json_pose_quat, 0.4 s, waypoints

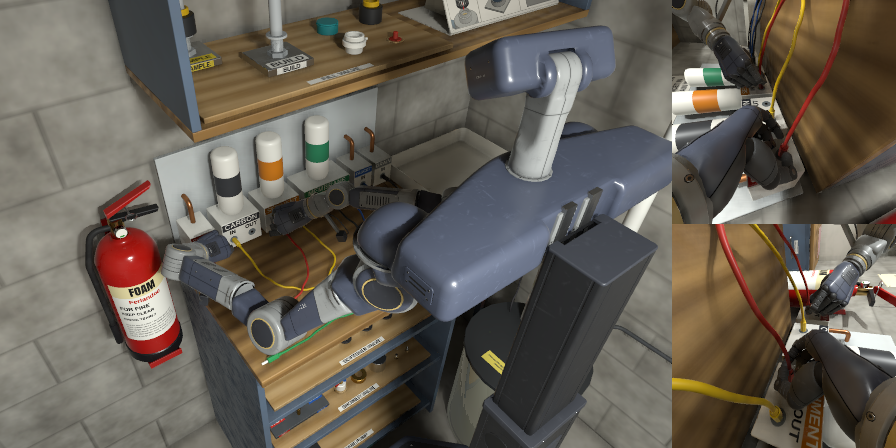R 679 92 65, 73 2 -68, -3 100 -1, 0, tips 21 42 105, 20 51 107, 7 45 63, -10 42 56, -22 42 51. L 679 301 70, 73 -1 -69, 2 100 0, 13, tips 18 -27 106, 17 -66 107, 6 -43 74, -10 -41 66, -21 -39 59. Base. Camera -330 622 1040, 62 -45 -65, -58 -82 1
{"right": {"position": [0.679, 0.092, 0.065], "rotation": [0.397, -0.017, 0.918, 0.004], "gripper": 0.000, "thumb": [0.021, 0.042, 0.105], "index": [0.020, 0.051, 0.107], "middle": [0.007, 0.045, 0.063], "ring": [-0.010, 0.042, 0.056], "little": [-0.022, 0.042, 0.051]}, "left": {"position": [0.679, 0.301, 0.070], "rotation": [0.396, 0.009, 0.918, -0.004], "gripper": 0.013, "thumb": [0.018, -0.027, 0.106], "index": [0.017, -0.066, 0.107], "middle": [0.006, -0.043, 0.074], "ring": [-0.010, -0.041, 0.066], "little": [-0.021, -0.039, 0.059]}, "base": [0.000, 0.000, 0.000]}

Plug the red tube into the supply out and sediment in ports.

{"right": {"position": [0.680, 0.093, 0.071], "rotation": [0.400, -0.015, 0.917, 0.006], "gripper": 0.015, "thumb": [0.017, 0.024, 0.107], "index": [0.017, 0.068, 0.108], "middle": [0.006, 0.044, 0.075], "ring": [-0.010, 0.040, 0.066], "little": [-0.021, 0.040, 0.057]}, "left": {"index": [0.018, -0.066, 0.108], "ring": [-0.010, -0.040, 0.065]}}
